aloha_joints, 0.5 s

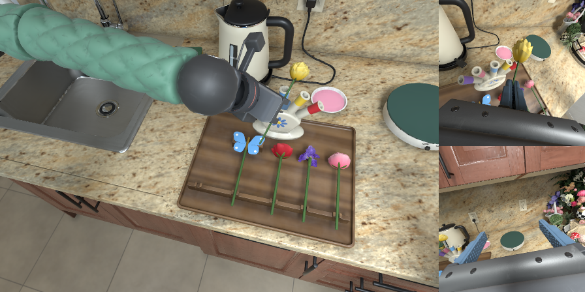R joints 29 47 39 138 -122 89 11, 537 -553 353, 100 2 -7, 3 -100 7, 110. L joints 108 26 -89 120 65 -66 -102, 676 -152 200, 59 -46 -66, -50 -86 15, 3. Torso joints 540. Camera 296 -197 631, 48 25 -84, 36 -93 -7
[1.879, 0.456, -1.546, 2.102, 1.127, -1.144, -1.777, 0.02, 0.503, 0.819, 0.672, 2.410, -2.137, 1.561, 0.191, 1.00, 0.540]

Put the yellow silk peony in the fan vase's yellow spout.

[1.944, 0.323, -1.620, 2.019, 0.807, -1.215, -1.774, 0.04, 0.504, 0.820, 0.671, 2.410, -2.137, 1.561, 0.192, 1.00, 0.540]
